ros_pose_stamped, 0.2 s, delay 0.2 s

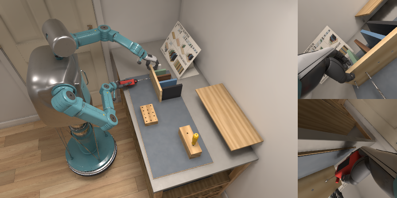R 443 117 68, 100 5 -5, -7 86 -50, 35, tips 7 21 123, 22 69 125, 4 73 126. L 630 147 148, 5 1 -100, -100 0 -5, 27, tips 15 -26 124, 21 -69 126, 4 -68 125. Base. Camera 302 -980 1219, 16 61 -78, 97 -26 0
right_pose: {position: {x: 0.4428, y: 0.1165, z: 0.0680}, orientation: {x: -0.206, y: 0.696, z: -0.160, w: 0.668}}
right_gripper: {position: 0.0355}
right_thumb: {thumb_x: 0.0069, thumb_y: 0.0209, thumb_z: 0.1231}
right_index: {index_x: 0.0219, index_y: 0.0694, index_z: 0.1253}
right_middle: {middle_x: 0.0044, middle_y: 0.0732, middle_z: 0.1261}
left_pose: {position: {x: 0.6301, y: 0.1469, z: 0.1477}, orientation: {x: -0.706, y: 0.708, z: -0.016, w: 0.020}}
left_gripper: {position: 0.0275}
left_thumb: {thumb_x: 0.0146, thumb_y: -0.0257, thumb_z: 0.1243}
left_index: {index_x: 0.0214, index_y: -0.0685, index_z: 0.1257}
left_middle: {middle_x: 0.0042, middle_y: -0.0678, middle_z: 0.1254}
base: {forward: 0.0000, left: 0.0000, turn_left: 0.000}

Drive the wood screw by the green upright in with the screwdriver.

right_pose: {position: {x: 0.4449, y: 0.1149, z: 0.0690}, orientation: {x: -0.206, y: 0.697, z: -0.160, w: 0.668}}
right_gripper: {position: 0.0207}
right_thumb: {thumb_x: 0.0096, thumb_y: 0.0523, thumb_z: 0.1131}
right_index: {index_x: 0.0204, index_y: 0.0484, index_z: 0.1183}
right_middle: {middle_x: 0.0047, middle_y: 0.0589, middle_z: 0.1211}
left_pose: {position: {x: 0.6303, y: 0.1464, z: 0.1096}, orientation: {x: -0.705, y: 0.708, z: -0.017, w: 0.020}}
left_gripper: {position: 0.0274}
left_thumb: {thumb_x: 0.0149, thumb_y: -0.0253, thumb_z: 0.1240}
left_index: {index_x: 0.0214, index_y: -0.0683, index_z: 0.1256}
left_middle: {middle_x: 0.0045, middle_y: -0.0681, middle_z: 0.1253}
base: {forward: -0.0001, left: 0.0000, turn_left: 0.000}
